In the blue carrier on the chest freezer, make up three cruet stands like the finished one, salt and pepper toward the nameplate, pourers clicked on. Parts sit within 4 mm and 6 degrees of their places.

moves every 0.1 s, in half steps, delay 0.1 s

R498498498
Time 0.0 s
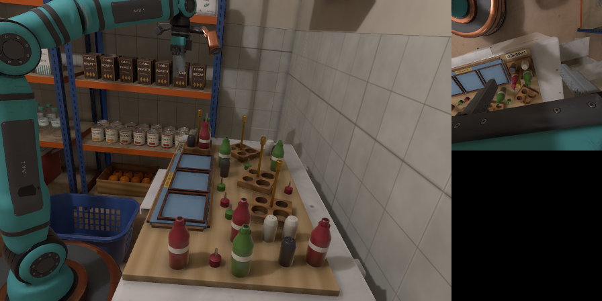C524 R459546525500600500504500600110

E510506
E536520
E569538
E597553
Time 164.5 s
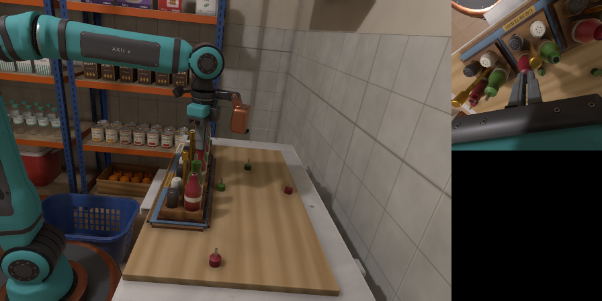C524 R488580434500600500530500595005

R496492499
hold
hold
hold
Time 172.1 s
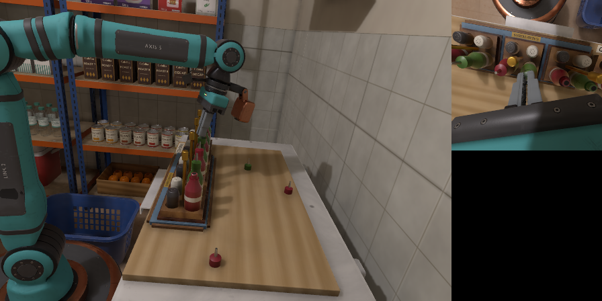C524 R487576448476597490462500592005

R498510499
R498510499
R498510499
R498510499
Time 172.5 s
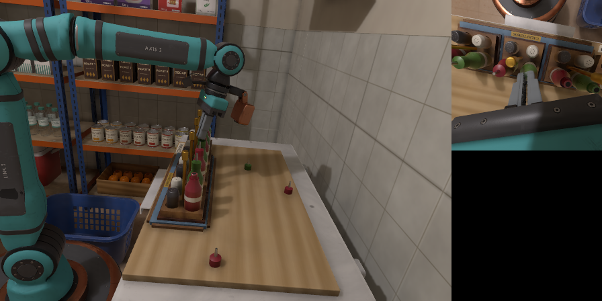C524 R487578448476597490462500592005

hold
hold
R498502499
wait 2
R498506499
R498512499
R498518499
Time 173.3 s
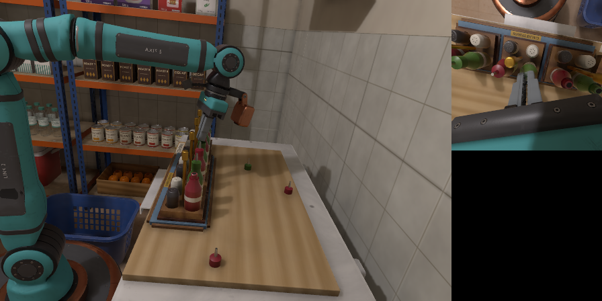C524 R487579448476597490462500592005

R498522499
R498526499
R498530499
hold
hold
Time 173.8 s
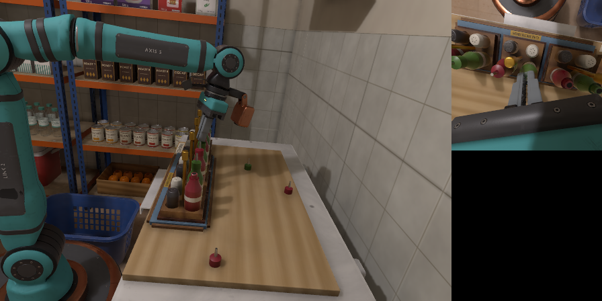C524 R487580448476597491462500592005

R498514499
R498502499
R498496499
R496492498
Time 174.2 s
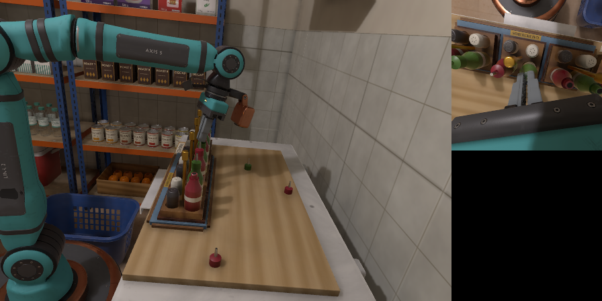C524 R488580448476597491462500592005

hold
hold
hold
hold
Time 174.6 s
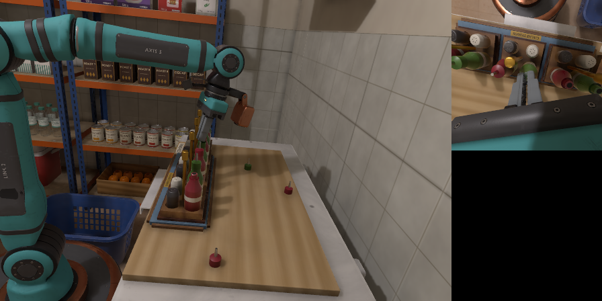C524 R487579448476597490462500592005

hold
R498500499
R498504499500500500515
hold
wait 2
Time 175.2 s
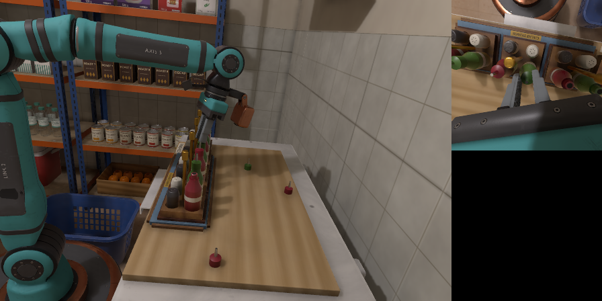C524 R487580448476597490462500592020

R498496499
R498484499
R500472500
R510468508501500498500
R526474520502502494500
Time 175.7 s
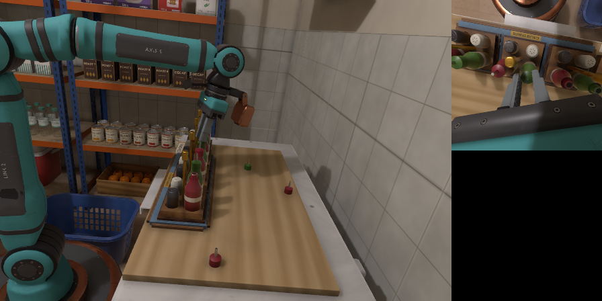C524 R487578448476597490462500592020

R559484542505504489500
R589498563506506485508
R614520581507506481500
R628544589507508477500
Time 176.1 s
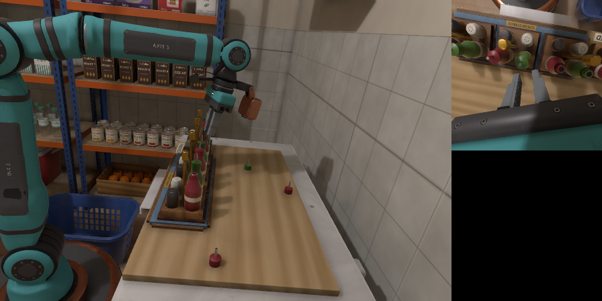C524 R495575453480598493463500593023

R632570591507508477500
R629586589508508478500
R614598579507506479500
R594598564507506481500
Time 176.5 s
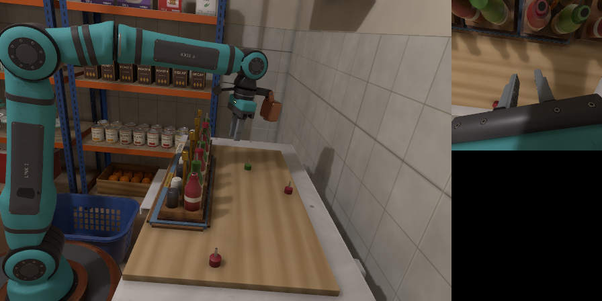C524 R514583466490599496467501594028

R559580543
R532558523
R512532508
hold
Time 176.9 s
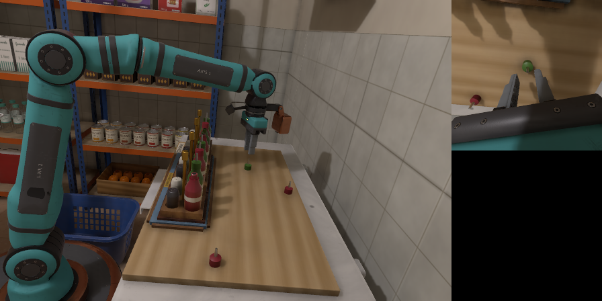C524 R529599477499600499470501595028

hold
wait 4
R497496497
hold
hold
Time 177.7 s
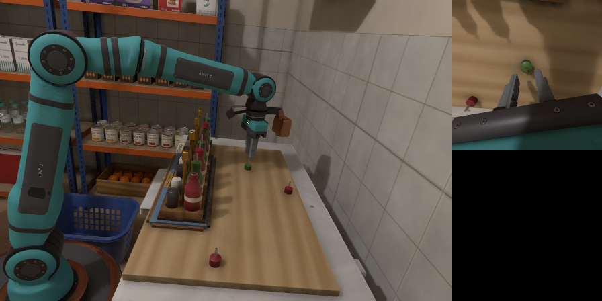C524 R530601477500600499470500595028

R497508495
R497520495
R497532495
R499538497
R499534497
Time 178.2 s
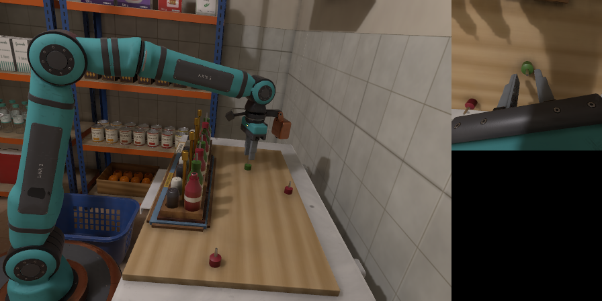C524 R529604476500600499470500595028

R498526499
R498512499501500498500
R498504499
hold
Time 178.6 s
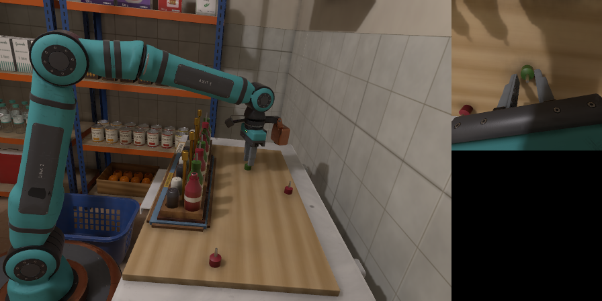C524 R529609476500600499470500595028

R497498497500500500472
hold
hold
hold
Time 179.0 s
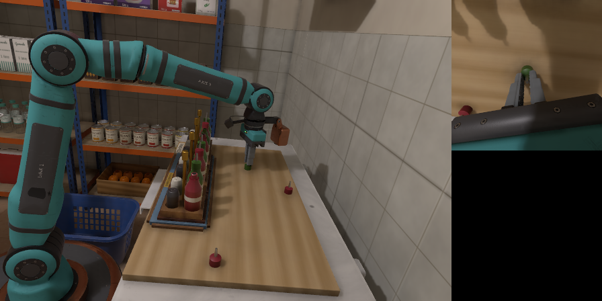C524 R529609476500600500470501595006

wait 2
R498482499
R492464499
R472430502
R448400506
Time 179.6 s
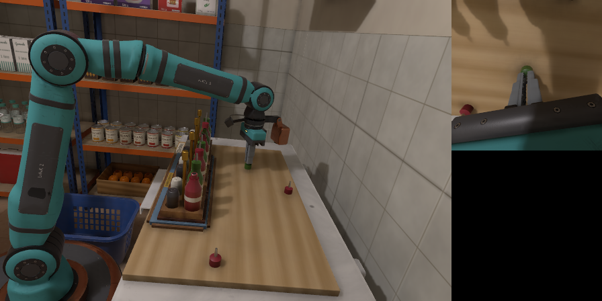C524 R529607476500600499470501595005

R415376511
R389368513
R371370516502500501500
R365382516
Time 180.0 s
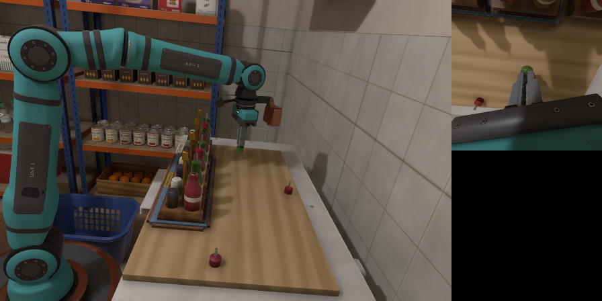C524 R518590478501600499470501595005

R367410516
R376442515
R404478511
R435502507
